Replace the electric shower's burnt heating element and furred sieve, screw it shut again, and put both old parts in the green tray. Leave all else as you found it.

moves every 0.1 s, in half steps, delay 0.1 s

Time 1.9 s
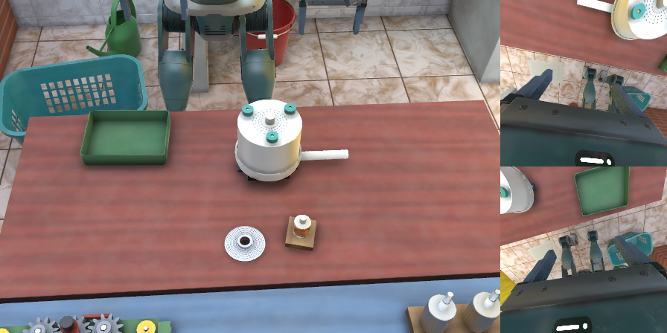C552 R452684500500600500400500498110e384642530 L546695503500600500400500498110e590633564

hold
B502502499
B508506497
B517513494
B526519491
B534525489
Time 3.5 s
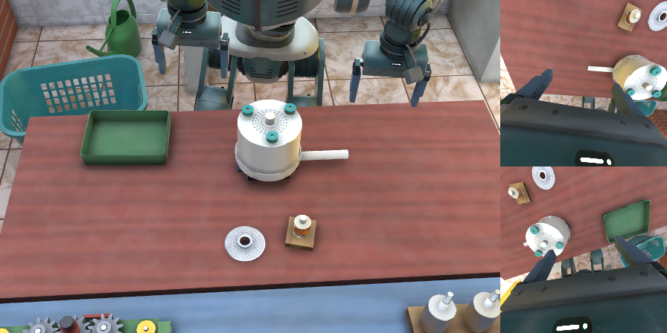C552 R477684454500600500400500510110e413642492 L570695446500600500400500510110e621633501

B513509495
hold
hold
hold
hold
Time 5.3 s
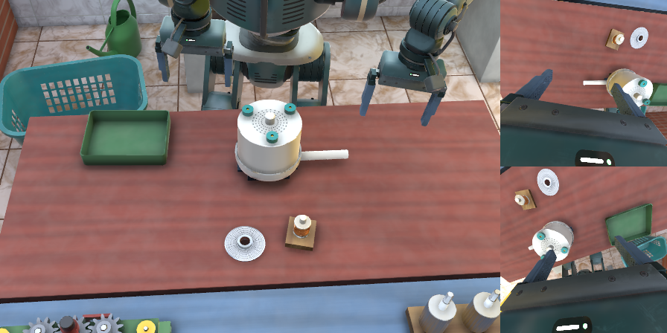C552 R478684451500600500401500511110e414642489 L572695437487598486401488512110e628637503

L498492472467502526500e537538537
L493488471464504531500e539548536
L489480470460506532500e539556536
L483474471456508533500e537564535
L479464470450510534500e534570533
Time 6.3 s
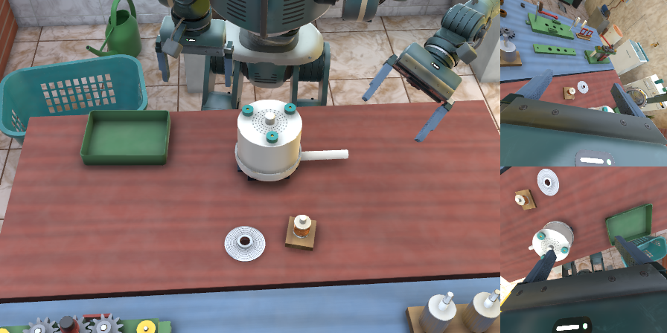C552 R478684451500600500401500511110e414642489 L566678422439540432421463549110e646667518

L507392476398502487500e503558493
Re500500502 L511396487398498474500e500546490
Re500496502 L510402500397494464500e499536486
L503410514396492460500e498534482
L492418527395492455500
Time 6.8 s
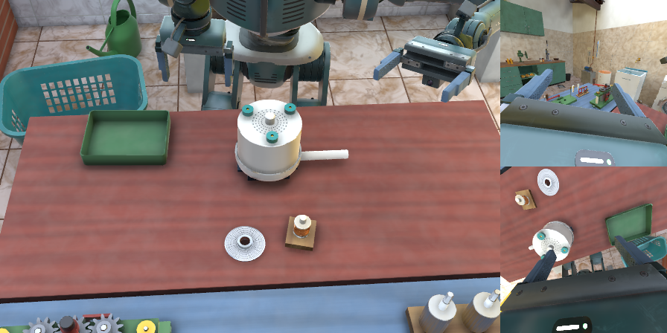C552 R478684451500600500401500511110e414641489 L568650418437478426424534555110e647682516

L480434537397492452500
L466450549397494452500e493524471
L456470557398496452500e494516473
L445490566398498450500e494510473
L440512567400500449500e490504467
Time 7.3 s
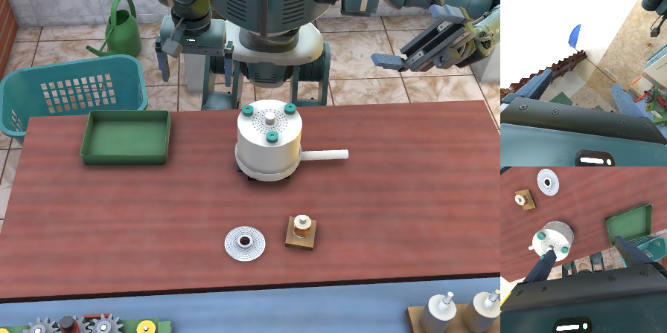C552 R478684451500600500401500511110e414641489 L561636430423451460451586488110e645687509

L436532568402504449500e490502467
L437552566401508447500e488500464
L442572561403512446500e488494464
L450588551407516446500e488490466
L460600542413520444500e488488468
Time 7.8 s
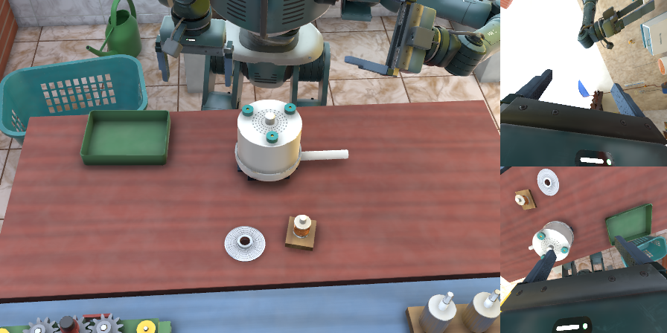C552 R478684451500600500401500511110e414641489 L547646446405470498481564425110e642687502

L474608531417524443500e486482464
L490614519421526442500e486480468
L506612507427528443500e487478470
L521608495434530444500e487476472
Re502498500 L536600486439530442500e486472475
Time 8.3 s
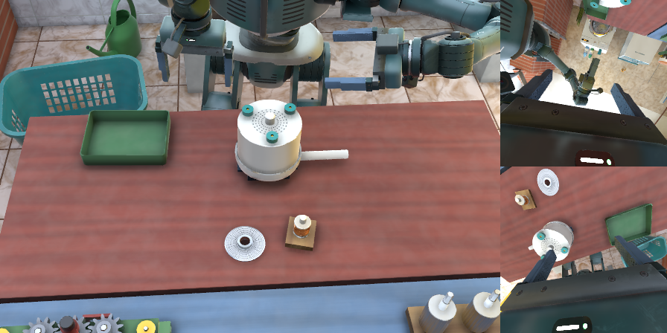C552 R478684451500600500401500511110e414641489 L541674453406527521479505402110e639682494

L548590479448530442500e487470478
L557576472454528443500e487470480
L565564469459526446500e488470484
L570550465465524447500e489468486
L572538465472522449500e489474486
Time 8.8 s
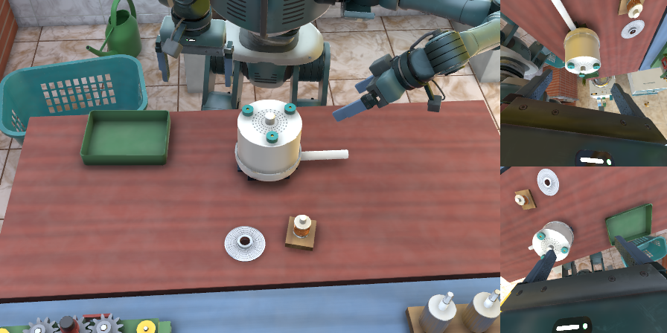C552 R478684451500600500401500511110e414641489 L554696447439577518450479416110e636675489

L570524467477520452500e489474488
L567516472480516457500e492478494
L562506473483514461500e493474496
L556502477486512464500e493478496
L551498480489508470500e496482499
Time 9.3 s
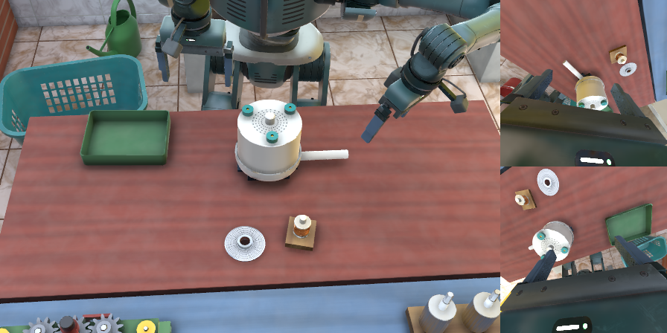C552 R478684451500600500401500511110e414641489 L573702438480598506428489431110e633667487

L542496486492506475500
L534494488495504481500
L525494492496504484500
L515496494498502490500
hold
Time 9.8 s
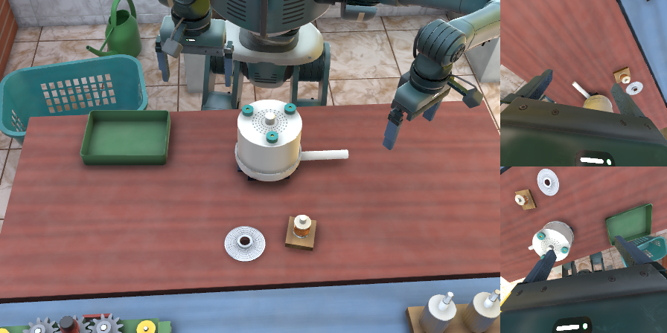C552 R478684451500600500401500511110e414641489 L582701435498600501424499435110e633665487

hold
R510512506500508500460 L500506500500506500460
R522524513500518500460 L500512500500514500460
R536538522500528500460 L500518500500524500460
R543548527500536500460 L498522500500530500460
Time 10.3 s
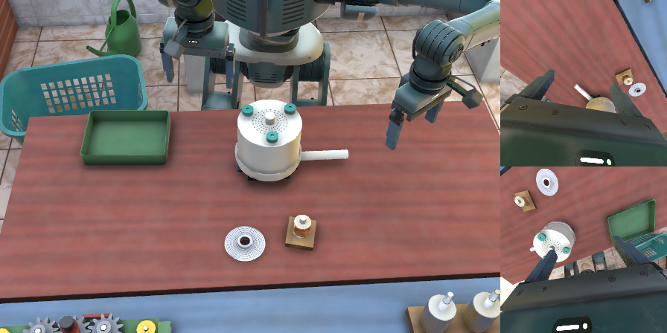C552 R480687453500600499402500519097e416641488 L583703435500600500420500441095e633666487

R546554530500540500460 L498524500500532500460
R548554530500540500460 L500524500500530500460
R548552530502540500466 L500518500500524500468
R548552530502540500500 L500512500500522500500e500498502
R546552528500540500500 L500506500500542500500e500496502
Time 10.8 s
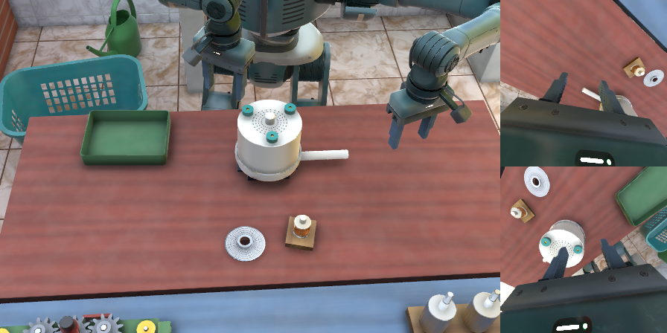C552 R492700459500600500413500549056e421641485 L583708435500600500408500461054e633668487

R543550527500538500500 L500500500500568500500
R536538521500530500500 L500500500502582500500
R524526515500528500500 L500500500502582500500
R512512507500554500500e517482504 L500500500502566500500
R505504503500586500500e514472515 L500500500500548500500
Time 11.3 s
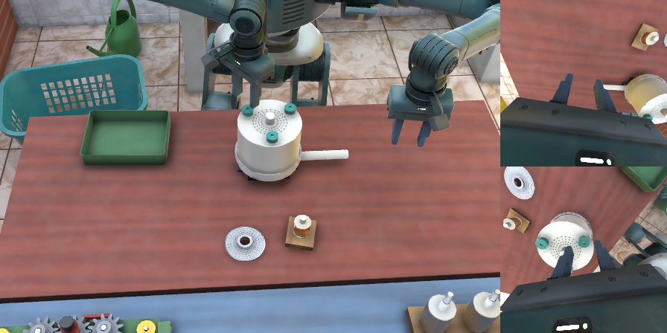C552 R502711465499600500435499576040e431639481 L583708435500600500403500523040e633669487

R500500502500602500500 L500500500500526500500
R500500500500606500500
R500498500498608500500e516462523
R500500500498608500500
R500500500500608500500
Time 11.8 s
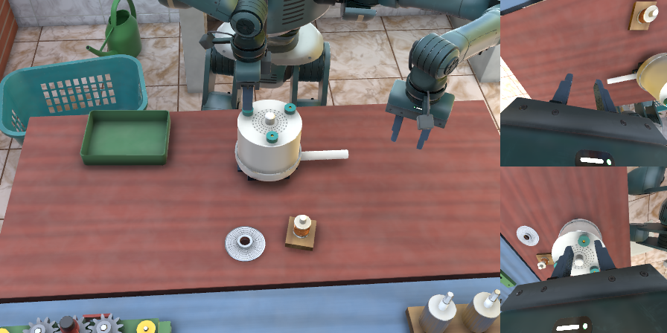C552 R502711466500600500521500598040e435630486 L583708435500600500408500538040e633669487

R500500500500608500500e524464525
R500500498500608500500
R500500500500606502500 L500500502
R498500500500608502500e534464533
R498500500498608500500
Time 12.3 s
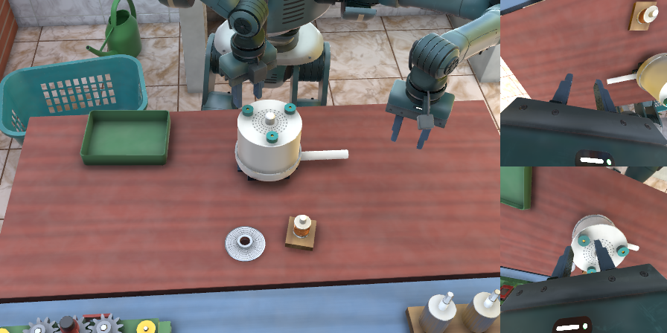C552 R502712466500600501588500547040e441623491 L583708435500600500408500538040e634669487

R500498500498606500500
R500500500500608500500e525480521
R500500500500608500500e515490511
R500500500500608500500e505498503
R500500500500608502500e500502498
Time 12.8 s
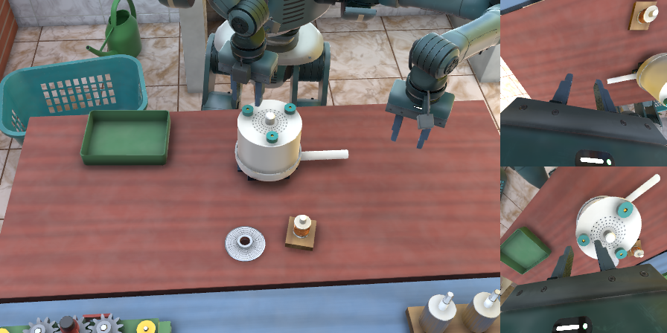C552 R502712466500600500584500446040e448616498 L583708435500600500408500538040e634669487

R500500500500604502500e504498501
R500500500500580500500e505498503
R500500500498552500500e500500500
R500500500500526500500
R500500500
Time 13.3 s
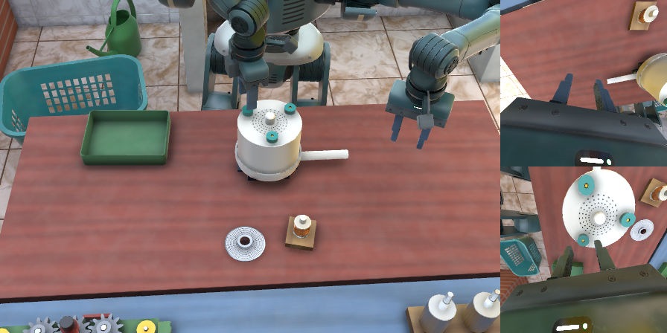C552 R502711466500600500529500404040e448616498 L583708435500600500408500538040e634669487

hold
hold
R500504500500506500500
R500510500500516500500
R500516502500526500500
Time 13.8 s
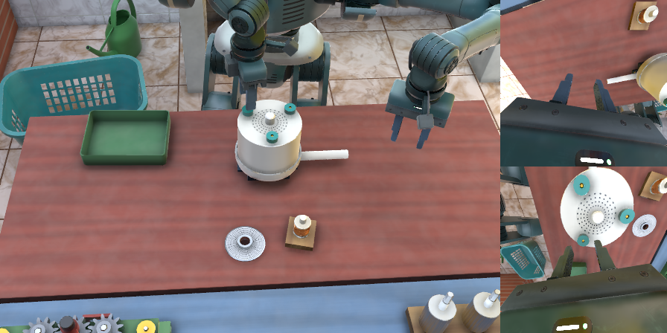C552 R502712466500600500524500403040e449616498 L583708435500600500408500538040e634669487

R500522502500532500500
R500528502500526500500
R500534500500518500500
R500532500
R500524502
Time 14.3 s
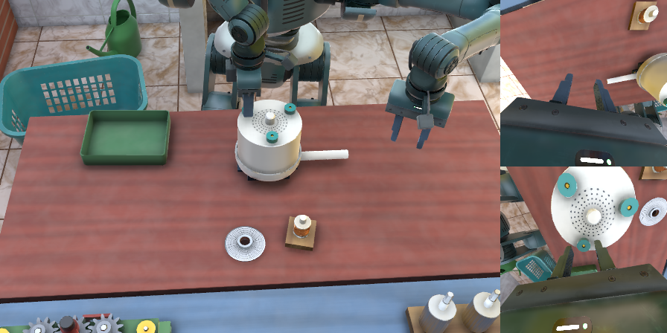C552 R502719466500600500503500400040e454617497 L583708435500600500408500538040e634669487

R500512502
R500504500
hold
R500500500500500500478
hold
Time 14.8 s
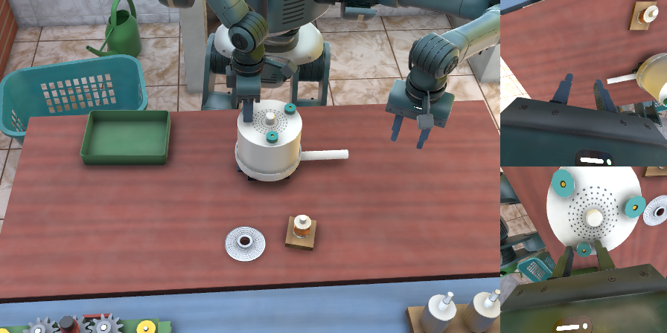C552 R502721466500600500503500400040e455617496 L583708435500600500408500538040e634669487

hold
hold
hold
hold
R500500500500492500500
R500500500500454500492
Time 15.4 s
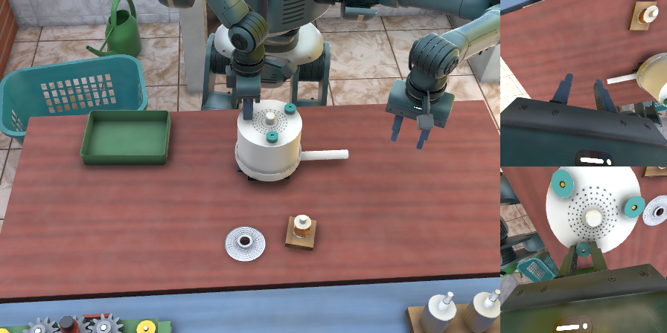C552 R502721466500600500503500400025e455617496 L583708435500600500408500538040e634669487

R500500502500414500500
R500500502500390500500
R500500502502386500500
R500500502502384500500
R500500502502386500500
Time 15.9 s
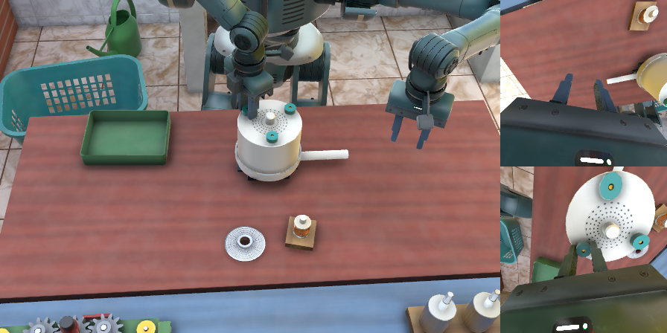C552 R502721466500600500575500434025e445624489 L583708435500600500408500538040e634669487

R500500502502386500500
R500500502502386500500
R500500502502386500500
R500500502502386500500
R500500502502386500500e479534480
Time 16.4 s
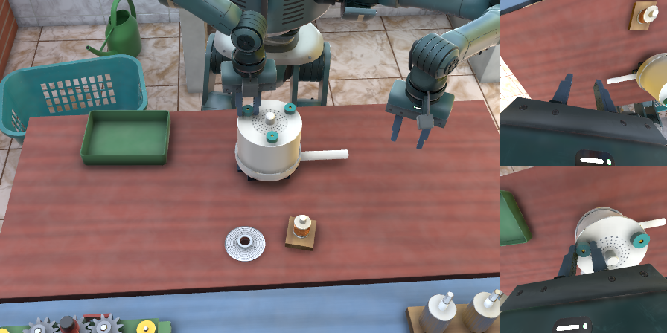C552 R502721466499600500596501529025e437634482 L583708435500600500408500538040e634669487

R500500502502384500500
R500500502502386500500
R500500502502386500500
R500500502502386500500e487532487
R500500502502386500500
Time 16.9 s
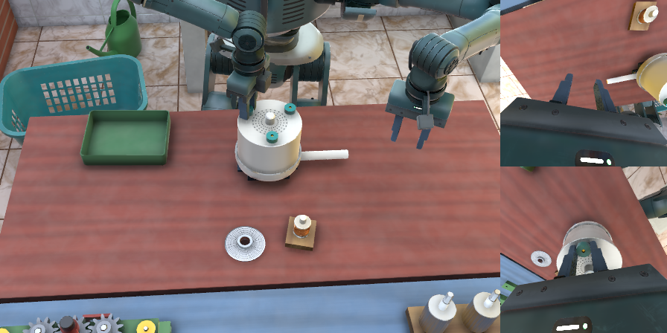C552 R502721466499600499535501594025e433641478 L583708435500600500408500538040e634669487

R500500502504384499500
R500500502504386499500e491528488
R500500502502386500500
R502500501502386500500
R502500501502386500500
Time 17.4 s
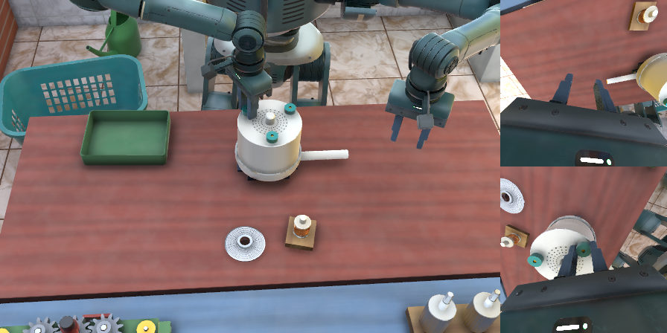C552 R502721466500600500438500578025e430649476 L583708435500600500408500538040e634669487

R502500501502386500500e496522493
R502500501502384500500
R502500501502384500500
R502500501502384500500e496522493
R502500501502394500500
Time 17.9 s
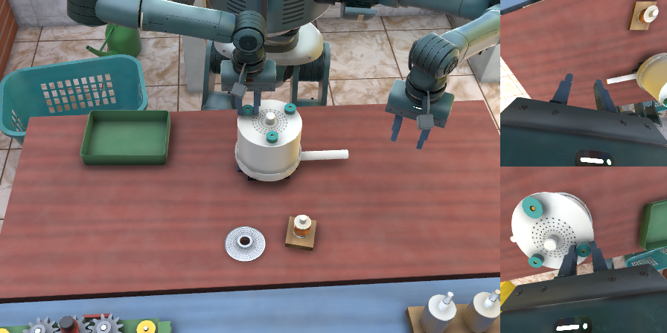C552 R502721466500600500401500488025e429656473 L583708435500600500408500538040e634669487

R502500501500432500500
R502500501500472500500
hold
hold
R502500501500546500510
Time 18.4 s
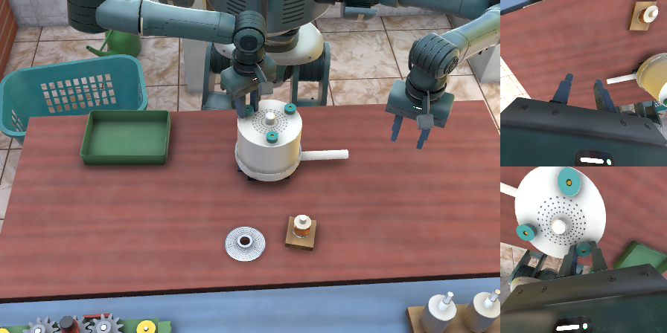C552 R502721466499600500420499441025e428658473 L583708435500600500408500538040e634669487

R502500501500594500508e503480505
R500500500500618500500
R500500500500618500500
R500500500500618500500e506474509
R500500500500618500500
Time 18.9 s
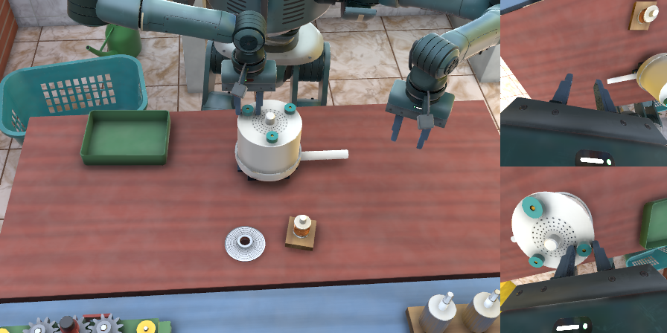C552 R502721466500600500402500520033e429653474 L583708435500600500408500538040e634669487

R500500500498618500500
R500500500500616502500e508472508
R500500500500616500500
R500500500500616500500
R500500500500616500500e511470512
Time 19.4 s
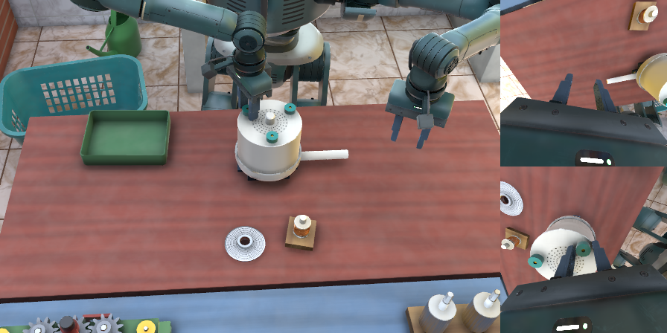C552 R502721466500600500468500595033e431646477 L583708435500600500408500538040e634669487

R500500500500618502500
R500500500499616502500
R500500500498616500500e514466517
R500500500500618500500
R500500500500618500500
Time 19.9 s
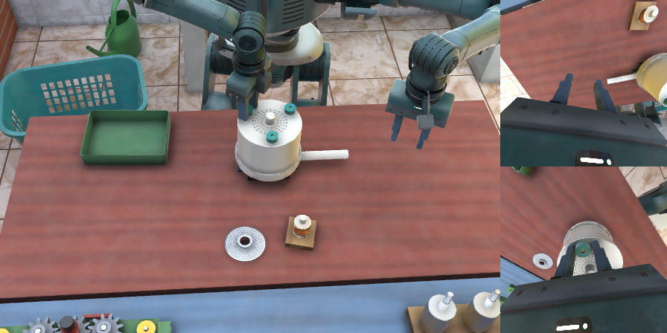C552 R502721466500600500566500575033e435638480 L583708435500600500408500538040e634669487

R500500500500616500500e521462520
R498500500499616502500
R498498500500616502500
R500500500500618500500
R500500500500618500500
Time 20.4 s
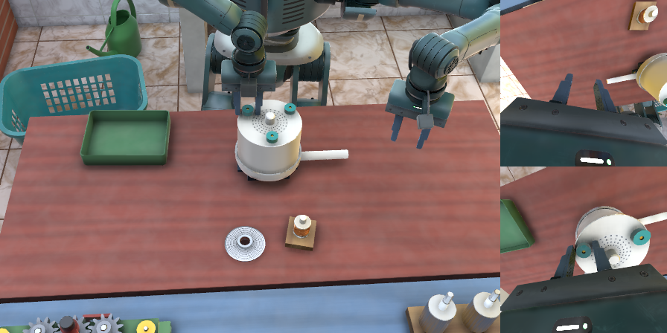C552 R502721466500600501598500480033e441628486 L583708435500600500408500538040e634669487

R500500500499616502500
R500500500499616502500e543462533
R500500500500602500485
R500500500500524500500
R500500500500438500500
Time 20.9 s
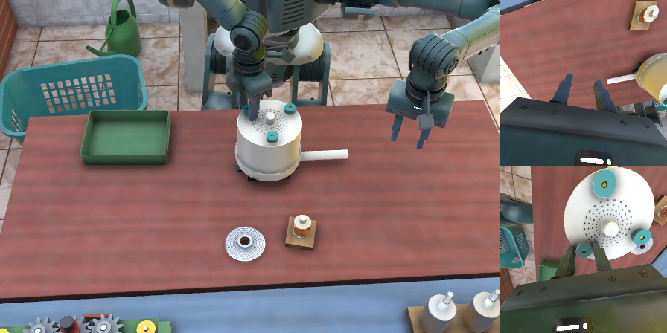C552 R502721466500600500545500411028e449621492 L583708435500600500408500538040e634669487

R500500500502392500500
R500500500502384500500
R500500500500382498492
R500500500500382498500
R500500500502384500500e474534477
